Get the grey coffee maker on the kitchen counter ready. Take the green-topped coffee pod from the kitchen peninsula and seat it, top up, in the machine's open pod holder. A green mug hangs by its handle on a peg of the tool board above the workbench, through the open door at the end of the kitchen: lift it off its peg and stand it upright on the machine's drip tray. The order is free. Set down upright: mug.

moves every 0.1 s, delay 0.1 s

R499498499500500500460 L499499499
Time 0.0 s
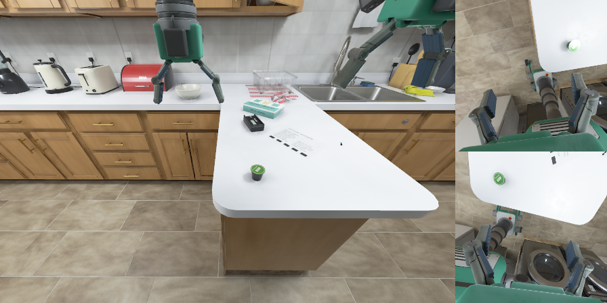C537 R564518318500600500600500502116e627483265 L480530335500600500600500503116e427465268 E498536

R495504500502499500460
R488513502505498501460
R480524505509497501500
R473532508512496502500
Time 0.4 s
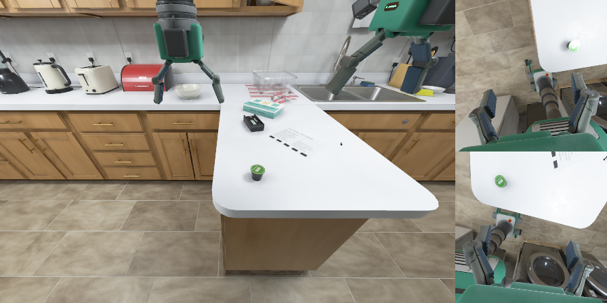C537 R561522319499600504600501504114e627483265 L480530335500600500600500502116e427465268 E498536

R469538509514495502464
R467541510515495502500
R466542510515495503500
R466542510515495503500
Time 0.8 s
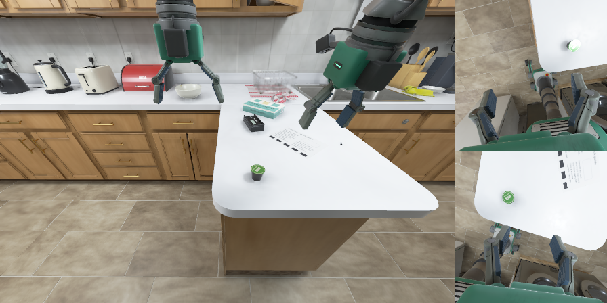C537 R549538323497597524599501511072e625484269 L480530335500600500600500502116e427465268 E498536

R466542510515495503500
R466542511516494502500
R467540510515494502500
R469537508514495503500
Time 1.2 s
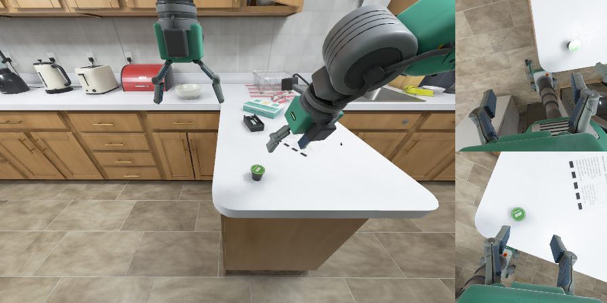C537 R535557328492590543598500519072e618484277 L480530335500600500600500502116e427465268 E498536

R475529506511496503500
R483519504508497502500
R490510502505498501500
R495504500
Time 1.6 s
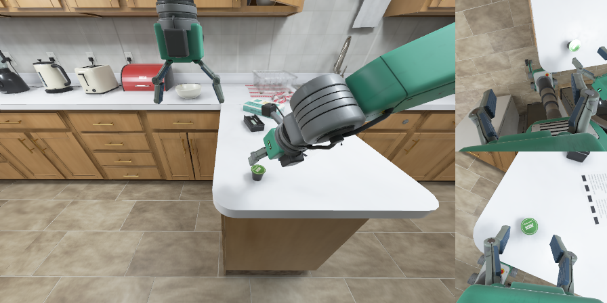C537 R527568331487583554597500524072e608485285 L480530335500600500600500502116e428465268 E498536

L499498498
hold
hold
hold
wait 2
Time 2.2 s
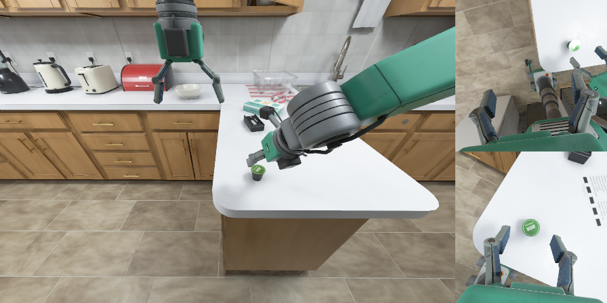C537 R526569331486582555597500524072e607485286 L480530335500600500600500502116e427465268 E498536

R499497498
hold
hold
hold
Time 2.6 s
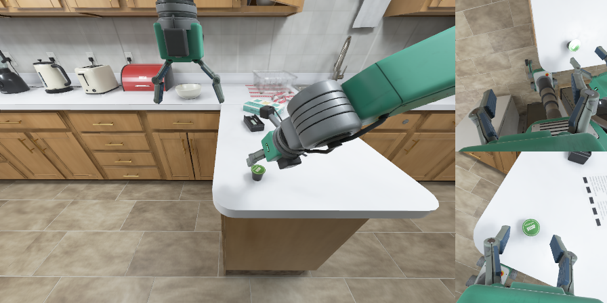C537 R526568331486582555597500524072e607485286 L480530335500600500600500502116e427465268 E498536

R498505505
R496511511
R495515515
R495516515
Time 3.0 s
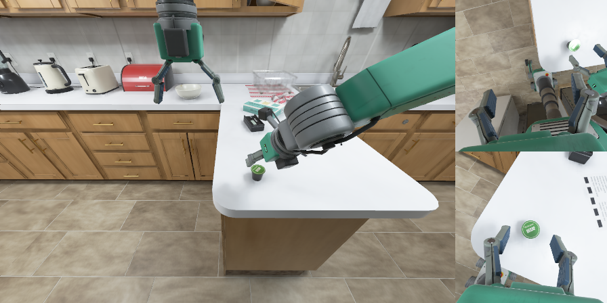C537 R525571334486582555597500524072e606487288 L480530335500600500600500502116e427465268 E498536

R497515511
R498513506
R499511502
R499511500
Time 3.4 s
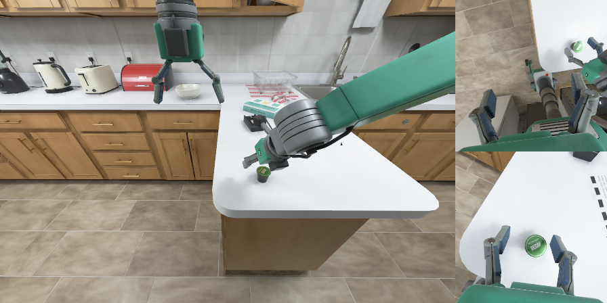C537 R524578339486582555597500524072e603490292 L480530335500600500600500502116e427465268 E498536

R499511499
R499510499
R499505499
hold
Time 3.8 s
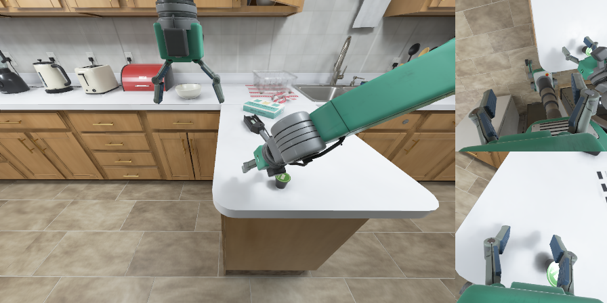C537 R524583339486582555597500524072e602493295 L480530334500600500600500502116e427465268 E498536

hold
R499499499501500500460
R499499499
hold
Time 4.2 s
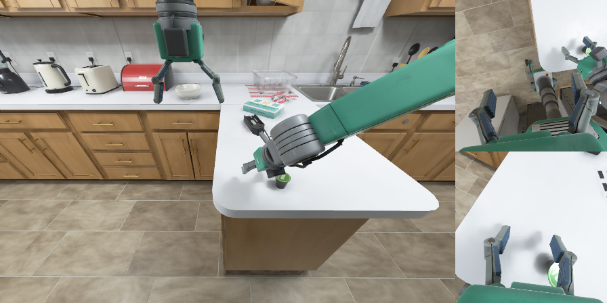C537 R524583339486582556597500524072e602493295 L480530334500600500600500502116e427465268 E498536

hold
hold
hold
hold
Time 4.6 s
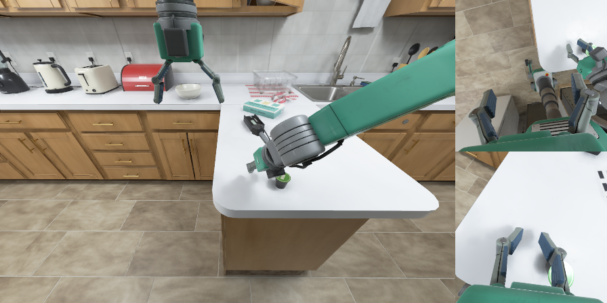C537 R524583339486582556597500524032e602493295 L480530334500600500600500502116e427465268 E498536

hold
R500490499500500500540
R501481498
R505476496e511492489
R511478492
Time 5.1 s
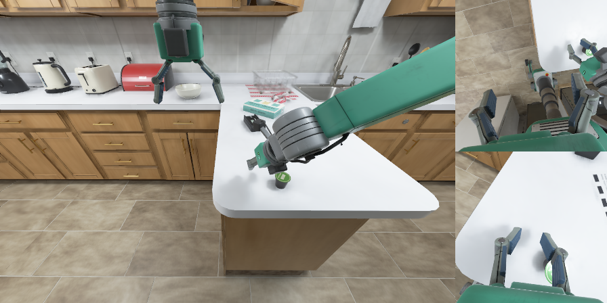C537 R525579339486582556597500524047e603491293 L480530334500600500600500502116e428465268 E498536

R519485488
R526492484
R528497483
R526497484
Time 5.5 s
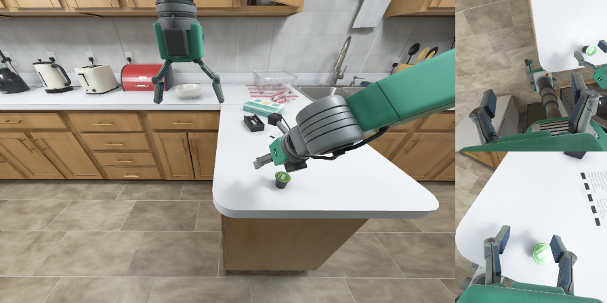C537 R533574334486582556597500524072e612489287 L480530334500600500600500502116e428465268 E498536

R520498487
R513498491
R506498495
R502498498
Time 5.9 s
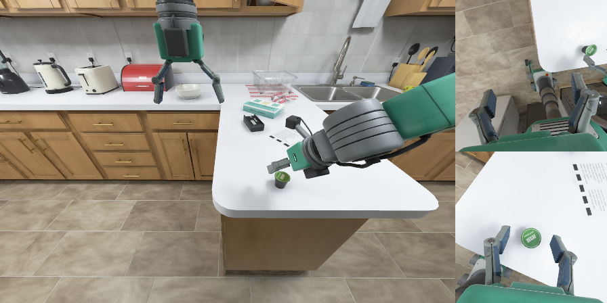C537 R541574329486582556597500524072e621490281 L480530335500600500600500502116e427465268 E498536

hold
hold
hold
R499505501
R499512504
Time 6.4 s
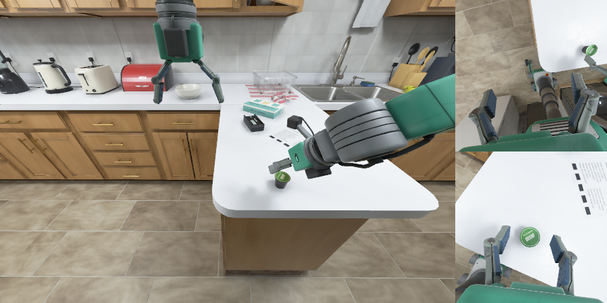C537 R541573329486582556597500524072e621490280 L480530335500600500600500502116e427465268 E498536

R499516504e499513512
R499515502
R499513499
R499511498
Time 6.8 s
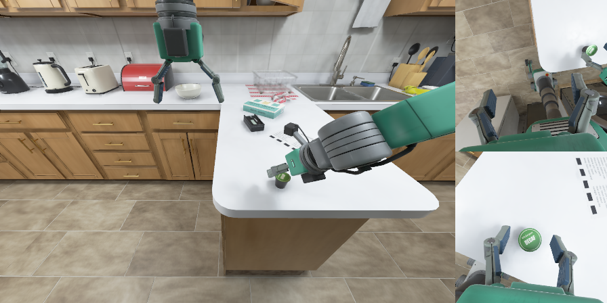C537 R541580331486582556597500524072e620494285 L480529335500600500600500502116e427465268 E498536

R499507498
hold
hold
hold
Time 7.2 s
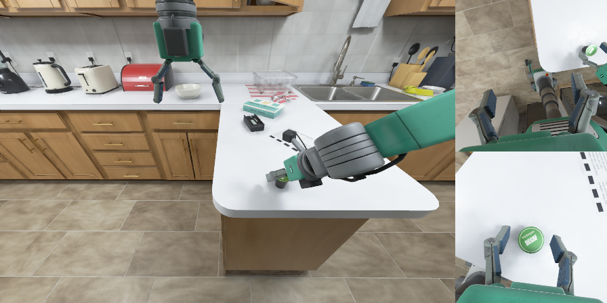C537 R541583331486582556597500524072e620495286 L480529335500600500600500502116e427465268 E498536

R499498499500500500460
hold
hold
hold
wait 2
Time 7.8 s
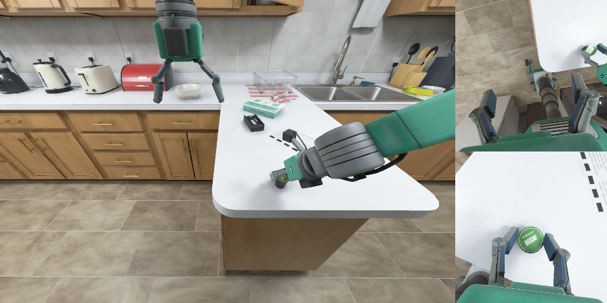C537 R541583331486582556597500524042e620495286 L480529335500600500600500502116e427465268 E498536

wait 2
R499497499 L499498499
R499494499e501497501 L499494499e501496503
R499489499e501492502 L499489498e501490503
R499483499e500486502 L499483498e501485503
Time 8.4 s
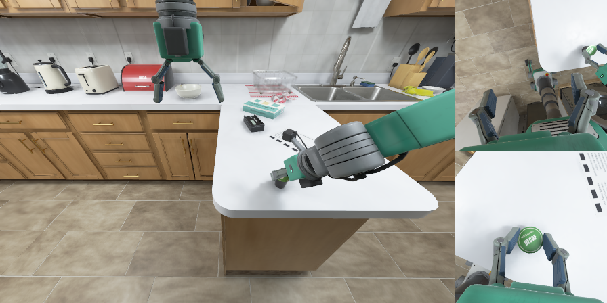C537 R541583331486582556597500524041e620496286 L480529335500600500600500502116e427466268 E498536

R499479499e500481500 L499479498e501482503
R499474499e500477499 L498474499e501480502
R499472499e500476498 L498472499e501479502
R499473499e500477498 L499473499e502480502
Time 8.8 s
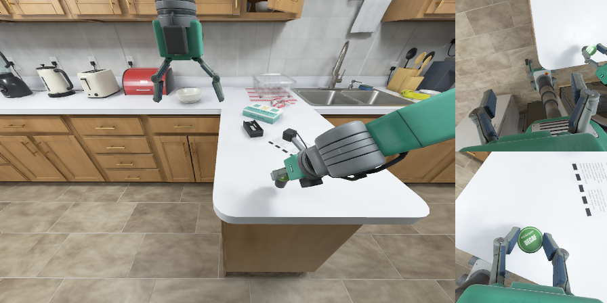C537 R541582331486582556597500524041e620496285 L480529334500600500600500502116e427466268 E498536

R499477499e500480500 L499477499e502481503
R499479499e500481501 L499479499e501481503
R499478499e500480501 L499479499e501481503
R499478499e500480501 L499478499e501481503
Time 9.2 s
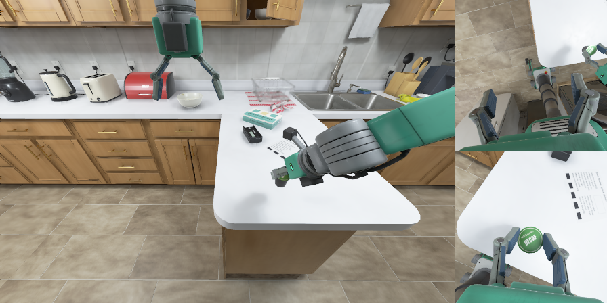C537 R541582331486582556597500524041e620496285 L480528335500600500600500502116e427466268 E498536

R499477498e500480501 L499477498e501481503
R499478498e500480501 L499478498e501481503
R499477499e500479500 L499478499e501480503
R499478499e500480501 L499478499e501480503
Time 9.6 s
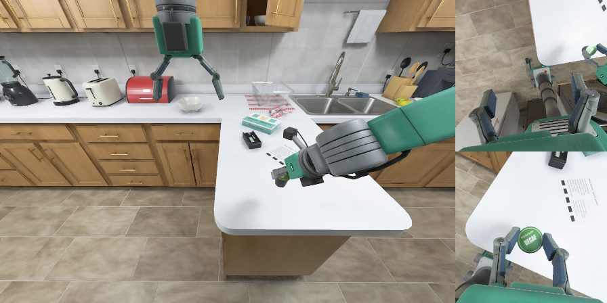C537 R541582331486582556597500524041e620496285 L480528334500600500600500502116e427466268 E498536

R499477499e500480501 L499477499e501480503
R499477499e500480501 L498477498e501480502
R499476499e500479500 L498477498e501480502
R499477499e500480501 L499478498e501480503
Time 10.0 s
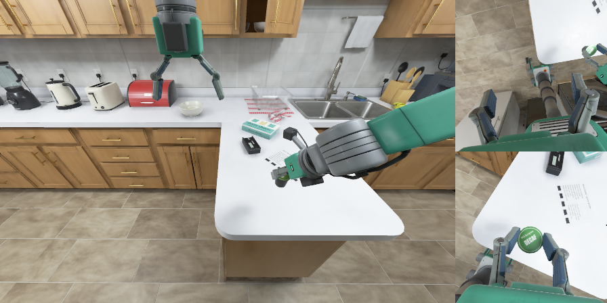C537 R541582331486582556597500524041e620496285 L480528334500600500600500502116e427466267 E498536

R499477498e500479501 L499477499e501480503
R499477499e500479501 L499477499e501480503
R499478499e500480501 L498478499e501480503
R499478499e500480502 L498478498e501480503
